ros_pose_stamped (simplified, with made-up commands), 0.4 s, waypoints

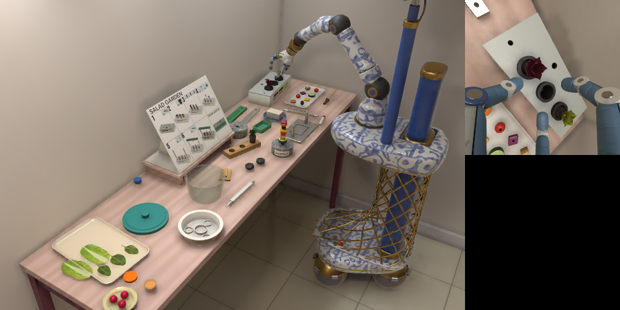R 668 -171 1032, 51 2 -86, 48 -84 27, 58, tips 0 -37 147, 32 18 146, -32 19 146. Base. Camera -441 2019 2074, 45 -70 -55, -84 -54 0
pose: {position: {x: 0.6683, y: -0.1706, z: 1.0323}, orientation: {x: 0.923, y: 0.279, z: 0.257, w: 0.066}}
gripper: {position: 0.0582}
thumb: {thumb_x: 0.0000, thumb_y: -0.0374, thumb_z: 0.1467}
index: {index_x: 0.0318, index_y: 0.0183, index_z: 0.1464}
middle: {middle_x: -0.0322, middle_y: 0.0186, middle_z: 0.1464}
base: {forward: 0.0000, left: 0.0000, turn_left: 0.000}

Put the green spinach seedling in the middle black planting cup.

pose: {position: {x: 0.6207, y: -0.0282, z: 1.0320}, orientation: {x: 0.858, y: 0.434, z: 0.274, w: 0.027}}
gripper: {position: 0.0580}
thumb: {thumb_x: 0.0000, thumb_y: -0.0371, thumb_z: 0.1459}
index: {index_x: 0.0319, index_y: 0.0182, index_z: 0.1463}
middle: {middle_x: -0.0324, middle_y: 0.0186, middle_z: 0.1464}
base: {forward: 0.0000, left: 0.0001, turn_left: 0.000}
